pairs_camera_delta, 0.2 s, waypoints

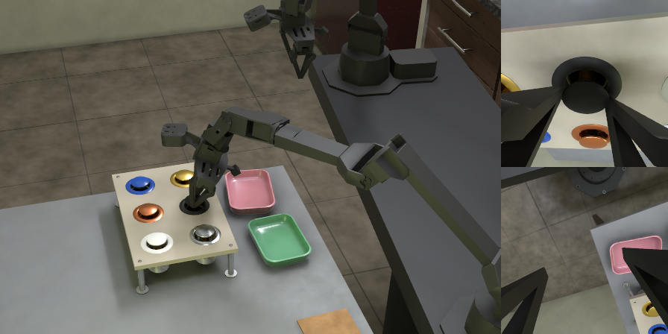R 98 -219 1811, -2 81 59, 18 59 -79, 66. L -113 60 1689, -39 75 54, -8 56 -83, 37. Camera 1131, 1 -81 -58

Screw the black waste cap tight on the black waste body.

R: position x=+0 y=+0 z=+0 rotation rx=+0.0 ry=-0.1 rz=+0.0 | L: position x=-1 y=+0 z=+0 rotation rx=-0.4 ry=+22.0 rz=+11.9 grip=-10
